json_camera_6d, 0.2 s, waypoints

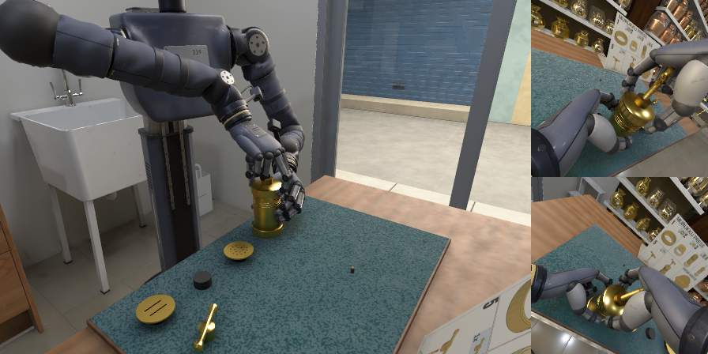R 3 17 717, 3 92 39, 81 21 -55, 60, tips 16 8 125, 24 83 125, 6 83 125, -10 42 56, -22 42 51. L 6 69 742, -61 64 -47, -74 -25 62, 51, tips 16 -14 124, 24 -80 125, 7 -80 126, -11 -43 56, -22 -42 51. Camera 1214, -1 -92 -39
{"right": {"position": [0.003, 0.017, 0.717], "rotation": [0.589, -0.326, 0.739, 0.808, 0.208, -0.552], "gripper": 0.060, "thumb": [0.016, 0.008, 0.125], "index": [0.024, 0.083, 0.125], "middle": [0.006, 0.083, 0.125], "ring": [-0.010, 0.042, 0.056], "little": [-0.022, 0.042, 0.051]}, "left": {"position": [0.006, 0.069, 0.742], "rotation": [-0.285, -0.725, -0.627, -0.742, -0.248, 0.623], "gripper": 0.051, "thumb": [0.016, -0.014, 0.124], "index": [0.024, -0.080, 0.125], "middle": [0.007, -0.080, 0.126], "ring": [-0.011, -0.043, 0.056], "little": [-0.022, -0.042, 0.051]}}

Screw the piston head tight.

{"right": {"position": [0.003, 0.018, 0.717], "rotation": [0.900, -0.178, 0.398, 0.436, 0.334, -0.836], "gripper": 0.046, "thumb": [0.016, 0.024, 0.124], "index": [0.023, 0.074, 0.125], "middle": [0.006, 0.073, 0.123], "ring": [-0.010, 0.042, 0.056], "little": [-0.021, 0.041, 0.052]}, "left": {"position": [0.007, 0.069, 0.742], "rotation": [-0.285, -0.723, -0.629, -0.735, -0.256, 0.628], "gripper": 0.037, "thumb": [0.019, -0.041, 0.118], "index": [0.023, -0.065, 0.124], "middle": [0.006, -0.068, 0.123], "ring": [-0.010, -0.042, 0.056], "little": [-0.022, -0.042, 0.051]}}
